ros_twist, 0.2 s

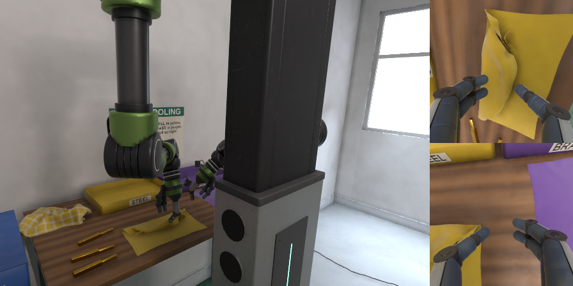R 353 -166 907, 42 0 -91, 0 -100 0, 37, tips 0 -27 145, 12 26 147, -12 26 147. L 313 9 897, 29 0 -96, -96 0 -29, 42, tips 0 30 146, 12 -29 147, -12 -29 146. Base. Camera -428 457 1344, 73 -66 -21, -66 -75 4

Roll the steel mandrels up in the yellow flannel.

right_twist: {linear: {x: 0.000, y: 0.000, z: 0.000}, angular: {x: 0.00, y: 0.00, z: 0.00}}
right_gripper: {position: 0.037}
right_thumb: {thumb_x: 0.000, thumb_y: 0.000, thumb_z: 0.000}
right_index: {index_x: 0.000, index_y: 0.000, index_z: 0.000}
right_middle: {middle_x: 0.000, middle_y: 0.000, middle_z: 0.000}
left_twist: {linear: {x: 0.030, y: 0.012, z: 0.028}, angular: {x: -0.01, y: 0.06, z: 0.00}}
left_gripper: {position: 0.042}
left_thumb: {thumb_x: 0.000, thumb_y: 0.000, thumb_z: 0.000}
left_index: {index_x: 0.000, index_y: 0.000, index_z: 0.000}
left_middle: {middle_x: 0.000, middle_y: 0.000, middle_z: 0.000}
cmd_vel: {linear: {x: 0.000, y: 0.000}, angular: {z: 0.00}}
